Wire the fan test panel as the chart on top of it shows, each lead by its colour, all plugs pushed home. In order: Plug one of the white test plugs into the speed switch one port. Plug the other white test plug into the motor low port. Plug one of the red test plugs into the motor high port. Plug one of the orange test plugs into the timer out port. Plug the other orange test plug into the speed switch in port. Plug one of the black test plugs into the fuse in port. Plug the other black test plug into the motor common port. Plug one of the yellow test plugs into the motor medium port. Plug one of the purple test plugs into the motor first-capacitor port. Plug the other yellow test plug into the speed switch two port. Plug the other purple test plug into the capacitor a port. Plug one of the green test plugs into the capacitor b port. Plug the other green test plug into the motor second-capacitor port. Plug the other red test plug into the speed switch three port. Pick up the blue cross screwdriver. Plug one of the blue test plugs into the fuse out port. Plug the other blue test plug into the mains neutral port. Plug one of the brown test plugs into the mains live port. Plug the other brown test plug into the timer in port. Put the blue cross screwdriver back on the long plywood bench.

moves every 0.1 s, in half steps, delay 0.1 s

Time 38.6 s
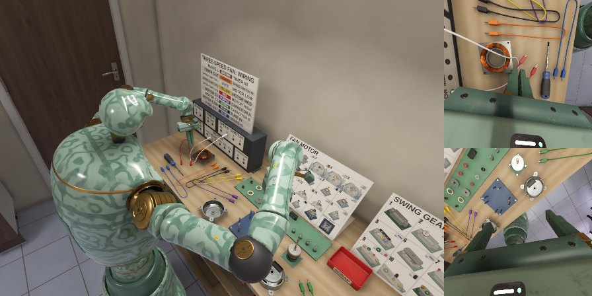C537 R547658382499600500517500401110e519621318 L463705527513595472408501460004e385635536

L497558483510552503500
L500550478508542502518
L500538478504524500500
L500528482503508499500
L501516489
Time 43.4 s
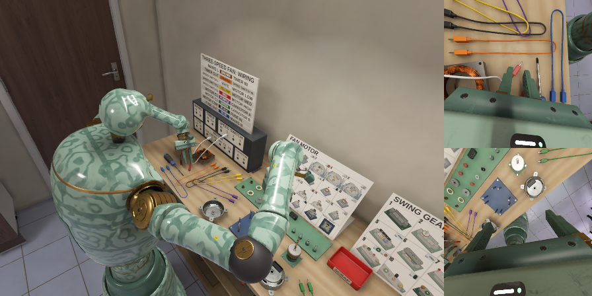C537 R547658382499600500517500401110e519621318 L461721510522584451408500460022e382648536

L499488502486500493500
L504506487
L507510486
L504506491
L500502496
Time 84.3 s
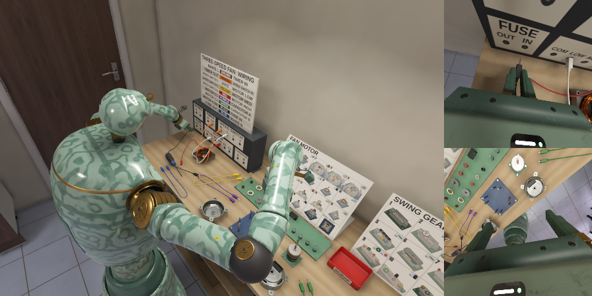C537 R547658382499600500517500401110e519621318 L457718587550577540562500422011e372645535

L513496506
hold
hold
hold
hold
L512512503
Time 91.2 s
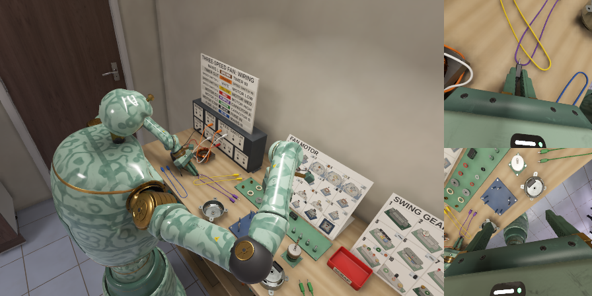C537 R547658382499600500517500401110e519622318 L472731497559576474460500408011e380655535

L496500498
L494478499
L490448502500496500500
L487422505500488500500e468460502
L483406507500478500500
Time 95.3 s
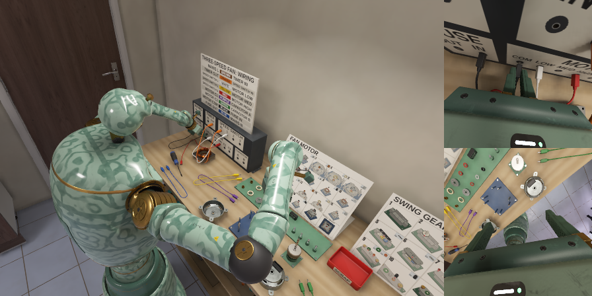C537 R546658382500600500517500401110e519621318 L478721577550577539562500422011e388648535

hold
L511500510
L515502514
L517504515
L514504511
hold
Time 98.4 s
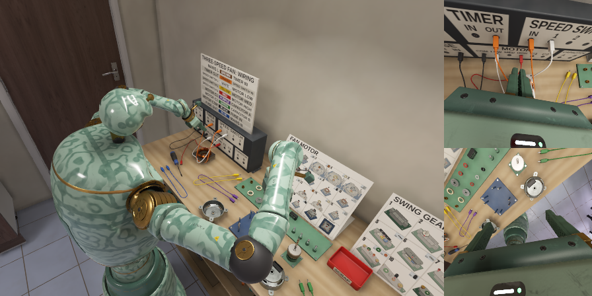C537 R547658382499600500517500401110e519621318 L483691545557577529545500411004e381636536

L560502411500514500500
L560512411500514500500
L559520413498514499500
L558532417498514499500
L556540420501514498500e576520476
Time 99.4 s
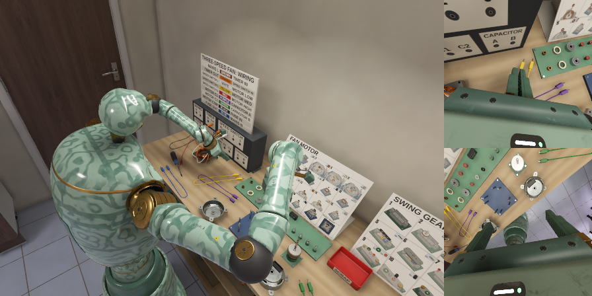C537 R547658382499600500517500401110e519621318 L516707499562577513520500402004e421644526

L555548464501510498519e550530462
L543534485
L529520500
L515510505
L505504503
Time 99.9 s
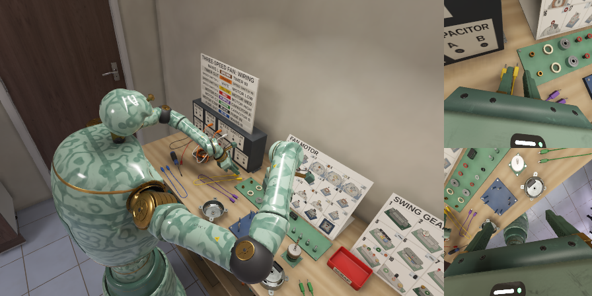C537 R547658382499600500517500401110e519622318 L529718490563577509513500401023e433651516

hold
L499500502
hold
hold
L504534502500502500497
L508566502
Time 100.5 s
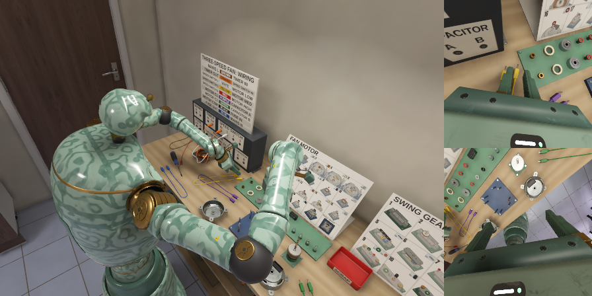C537 R547658382499600500517500401110e519622318 L530719491564577509513500401023e434652516

L506562501
L502538501
L500518500
L498506499
L500504500
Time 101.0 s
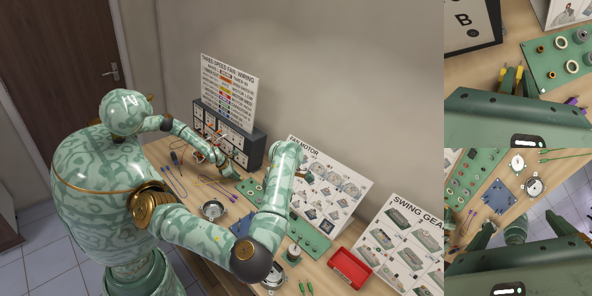C537 R547658382499600500517500401110e519622318 L531731491564577508512500401020e435660513

hold
hold
L500504500500500500481
hold
hold
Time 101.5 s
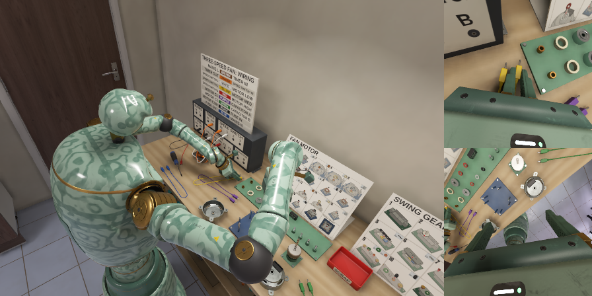C537 R547658382499600500517500401110e519622318 L531731492564576509513501401011e435660513

hold
L497500496
L486478498
L470452497e480464528
L454426502500492500500e471448537
L443416508499486502500
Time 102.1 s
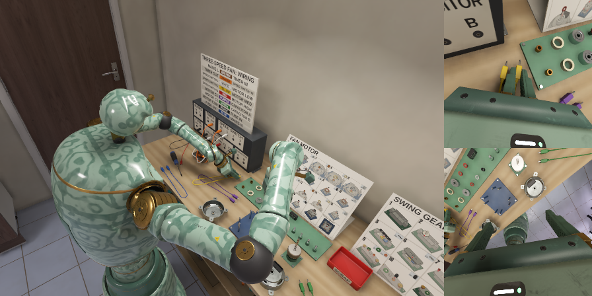C537 R547658382499600500517500401110e519621318 L528727491564576508512500401011e432657516

L437414516499486502500
L433418523499486502500
L429424532500484500500
L426426538500484500500
L426434549501484503500e429448532
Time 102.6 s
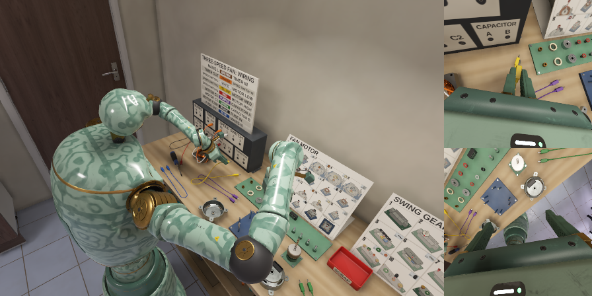C537 R547658382499600500517500401110e519621318 L511704496563576517526500403011e419644527

L428442558501484503500e424454528
L431456569499484502500e420470524
L434466582500484500500e415482519
L437478590500484500500e413490516
L442488594500484500500
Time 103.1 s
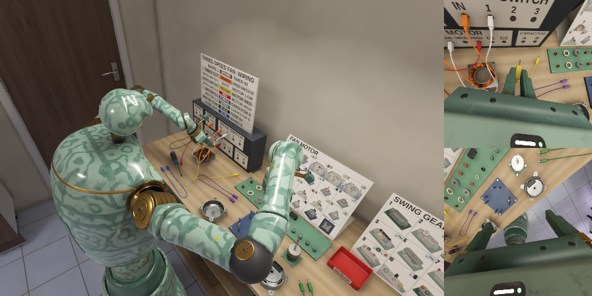C537 R547658382499600500517500401110e519622318 L492691513559576525539500408011e397634534

L450500596500484500500
L460516596502482501500
L479546585502482501500
L499572571500484500500
L509588555500484500500
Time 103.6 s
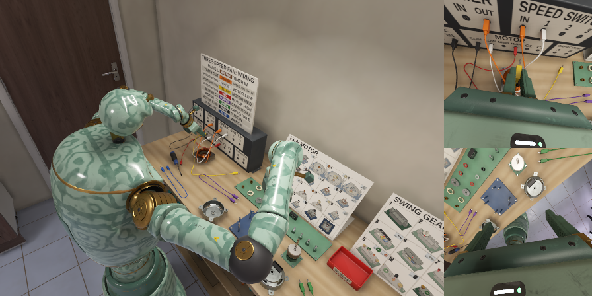C537 R547658382499600500517500401110e519622318 L480692536555577534552500415011e381637536

L511592547500486500500e534536499
L511582547501490498500
L511564547501494498500
L515536534
L517512519
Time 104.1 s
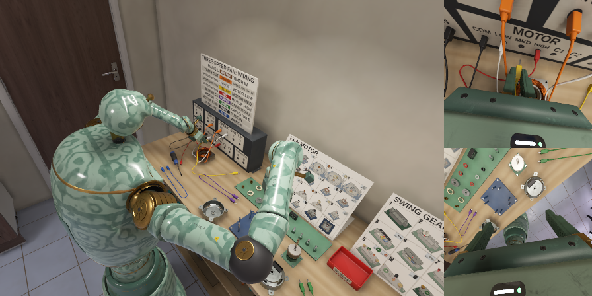C537 R547658382499600500517500401110e519622318 L482716553550577540562500422011e388647536

L515502510
L508498506
L504498502
L502498501
hold
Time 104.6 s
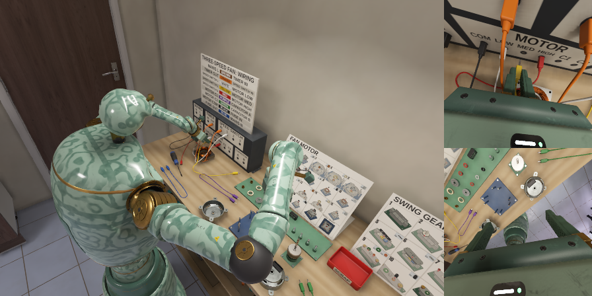C537 R547658382499600500517500401110e519622318 L485718556550577540562500422011e391648535

hold
L513510504
L527520509
L525516512
L518504513
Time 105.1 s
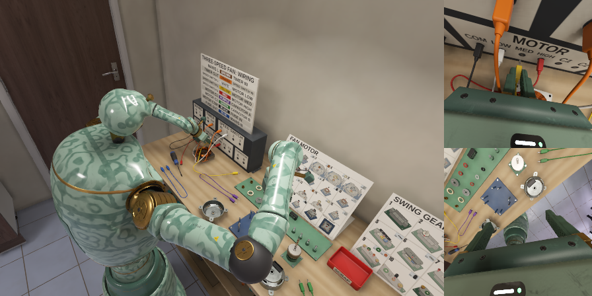C537 R547658382499600500517500401110e519622318 L489720557550577540562500422011e395649535

L514498511
L514498511
L511498510
hold
hold
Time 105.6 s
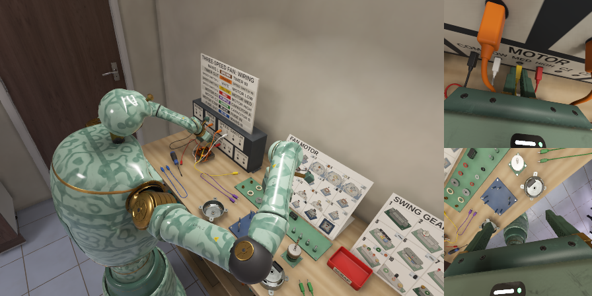C537 R547658382499600500517500401110e519622318 L492721560550577540562500422011e399650534

hold
L511502510
L517502515e520498496
L517504515e520498496
L515506514e515500496
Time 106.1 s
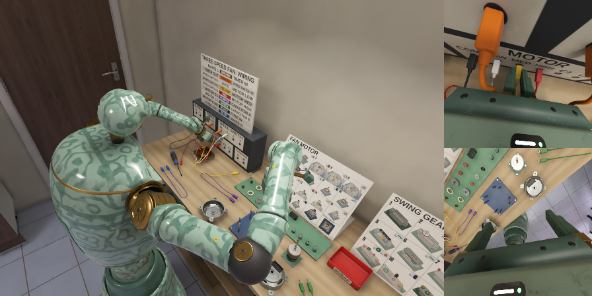C537 R546658382500600500517500401110e519622318 L494721561550577540562500422011e400650533

L514506513
L512504512
L505502507
L501500503
L502500501
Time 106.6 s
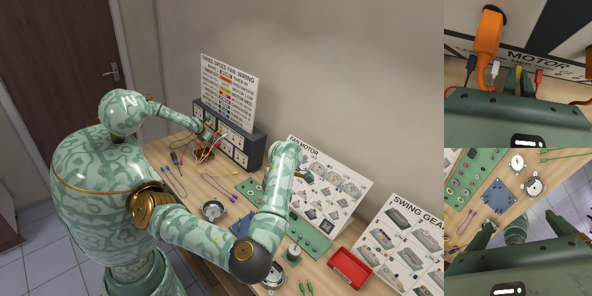C537 R547658382499600500517500401110e519622318 L494721561550577540562500422011e401649533

L502500501
hold
hold
L502500501500500500511
L496496498
L484474488
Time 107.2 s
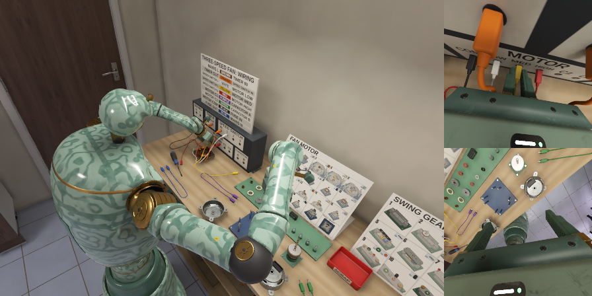C537 R547658382499600500517500401110e519622318 L494721561550577540562500422022e400650534

L471448477500502500485
L463426471500510500500
L459412465500522500500
L464408454501530498500
L477416442501536498500e442462501
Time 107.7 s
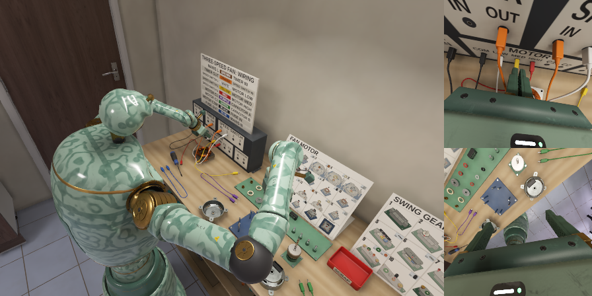C537 R547658382499600500517500401110e519622318 L486706555554576536556500417004e388642536

L500450422501538498500e479472499
L523484402501538498500
L538508394501538498500
L541520396500538500500
L540524397498540499500
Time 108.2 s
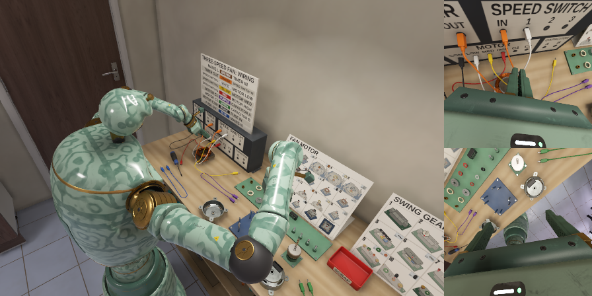C537 R547658382499600500517500401110e519621318 L487695535564575519528501404004e384637536

L540524397499538497500
L542524398500538496500e559512493
L542522398499538497500
L542522398499538497500
L542524398499538497500
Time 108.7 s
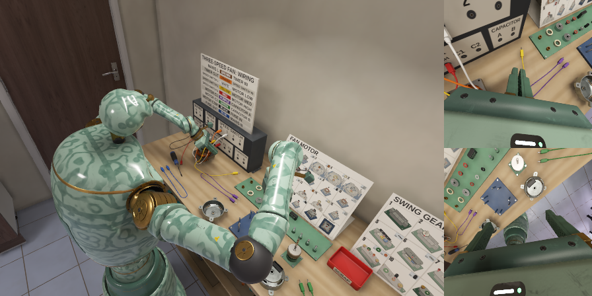C537 R547658382499600500517500401110e519622318 L500703505567574492488500401004e399641534

L542524398499538497500
L540524397499538497500e575510469
L541526400497538496500e572510466
L541530405497536496500e573518460
L544538417499532497500
